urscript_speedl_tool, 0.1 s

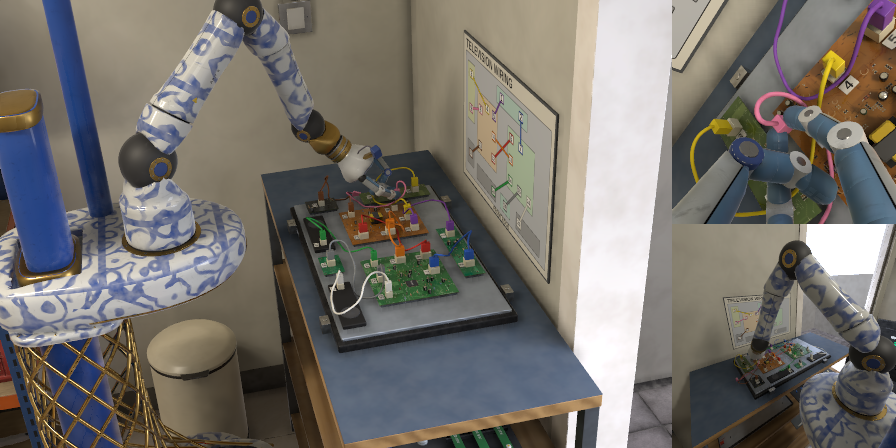R 67 978 1890, 72 69 1, -65 68 -33, 17, tips 0 28 102, 12 2 149, -9 -1 147. Base. Camera 1053, -3 49 87, 100 6 0

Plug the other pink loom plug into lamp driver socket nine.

speedl(in_tool([0.000, 0.000, 0.000, 0.00, 0.00, 0.00]), a=5)
rq_move(252)
set_thumb([0.000, 0.000, 0.000])
set_index([0.000, 0.000, 0.000])
set_middle([0.000, 0.000, 0.000])
set_base([0.000, 0.000, 0.00])
